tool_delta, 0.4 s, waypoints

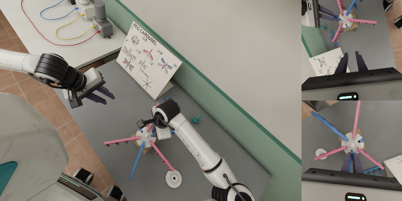R 117 668 202, 1 100 1, -18 -1 98, 11. L -103 553 305, 42 89 19, -77 46 -44, 30. Base. Camera 832, 13 86 49, 99 -14 0

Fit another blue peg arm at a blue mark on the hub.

R503498505499498500489 L500500500 B500500500
